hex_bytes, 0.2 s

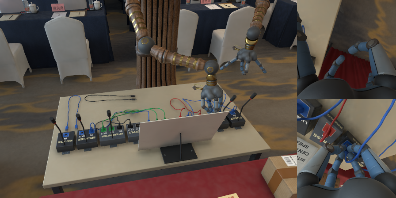R 390 887 1064, 13 97 -20, 98 -9 20, 8, tips 0 -14 178, 13 3 177, -3 13 178, -12 -2 177. L 663 801 1394, 0 100 0, 15 0 99, 24, tips 0 22 163, 146 0 158, 0 -22 163, -146 0 158. Base. Camera 965, 0 60 80, 100 0 0

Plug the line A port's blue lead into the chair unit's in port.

8127F484C800800800FFF800800800800800800800800800800800800800800800800800800E10800800800800800800800800800800800800800800800
